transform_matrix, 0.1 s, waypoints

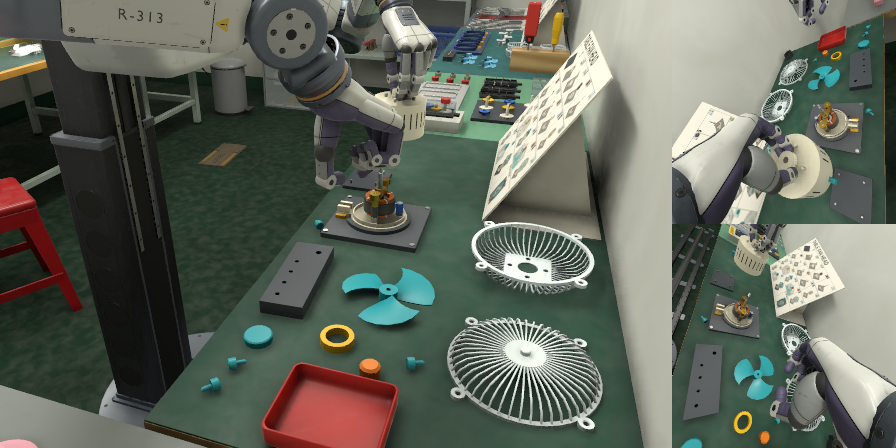R 459 -259 192, 0 0 -100, 50 86 0, 11, tips 18 28 107, 18 66 108, 6 43 74, -10 40 66, -21 39 60. L 425 140 198, 0 0 -100, -68 73 0, 19, tips 15 -27 124, 24 -60 125, 6 -61 125, -10 -43 56, -22 -41 51. Base. Camera 628 -820 459, -28 83 -48, 95 32 0
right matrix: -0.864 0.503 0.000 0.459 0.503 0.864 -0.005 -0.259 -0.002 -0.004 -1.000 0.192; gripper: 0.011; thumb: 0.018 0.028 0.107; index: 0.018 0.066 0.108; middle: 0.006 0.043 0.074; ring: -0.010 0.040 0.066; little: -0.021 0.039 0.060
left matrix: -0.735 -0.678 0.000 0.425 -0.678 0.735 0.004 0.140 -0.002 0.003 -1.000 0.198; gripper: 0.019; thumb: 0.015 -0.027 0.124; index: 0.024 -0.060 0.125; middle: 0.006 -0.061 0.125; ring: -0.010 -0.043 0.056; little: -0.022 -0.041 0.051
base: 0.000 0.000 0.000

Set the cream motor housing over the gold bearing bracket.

right matrix: -0.863 0.505 0.004 0.459 0.505 0.863 -0.003 -0.259 -0.005 0.000 -1.000 0.192; gripper: 0.012; thumb: 0.017 0.028 0.107; middle: 0.007 0.043 0.073; little: -0.021 0.039 0.059
left matrix: -0.779 -0.628 0.003 0.428 -0.628 0.779 -0.001 0.091 -0.002 -0.003 -1.000 0.216; gripper: 0.004; thumb: 0.018 -0.049 0.117; index: 0.022 -0.049 0.122; middle: 0.006 -0.050 0.120; ring: -0.010 -0.043 0.055; little: -0.021 -0.041 0.051
